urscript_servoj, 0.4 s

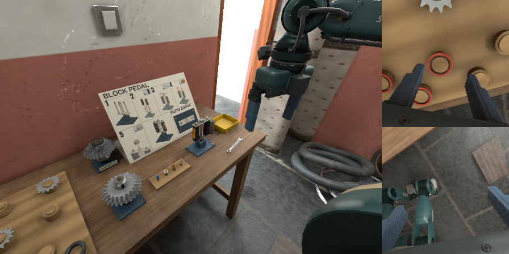R joints -6 116 27 117 -58 95 -144, 335 -344 304, 0 0 -100, 0 -100 0, 110. L joints 110 72 -123 121 -92 75 35, 369 319 79, 1 0 -100, -22 -97 0, 57. Torso joints 362. Base. Camera 109 -36 508, 75 -34 -56, -41 -91 0
servoj([-0.1043, 2.0199, 0.4654, 2.0387, -1.0157, 1.6515, -2.5196]) # right
rq_move(0) # right
servoj([1.9205, 1.2638, -2.1466, 2.1168, -1.6112, 1.3037, 0.6043]) # left
rq_move(123) # left
set_torso([0.362])
set_base([0.000, 0.000, 0.0000])

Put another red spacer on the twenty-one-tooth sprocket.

servoj([-0.1043, 2.0213, 0.4660, 2.0383, -1.0151, 1.6520, -2.5194]) # right
servoj([1.8591, 1.2775, -2.1534, 2.1088, -1.6709, 1.2614, 0.5911]) # left
set_base([0.000, 0.000, 0.0001])
